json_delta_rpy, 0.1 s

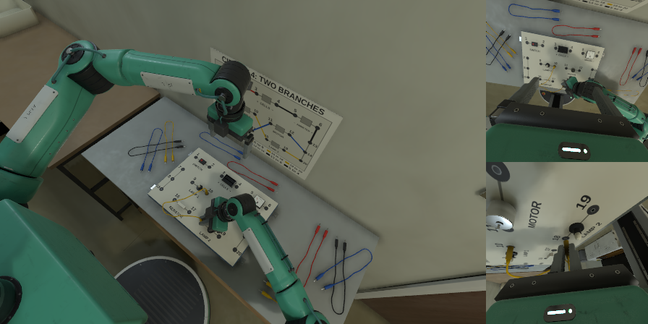R 418 -36 58, -37 51 -77, -81 -59 0, 10. L 576 -27 364, 0 0 -100, 0 -100 0, 110. Base. Camera 262 -276 898, 45 28 -84, 61 -79 6

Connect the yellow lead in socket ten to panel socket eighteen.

{"right": {"position": {"x": 0.4, "y": -0.3, "z": 1.9}, "rotation": {"roll": 0.3, "pitch": 0.0, "yaw": 0.0}, "grip": 0.00}, "left": {"position": {"x": 0.4, "y": 0.1, "z": -0.2}}}
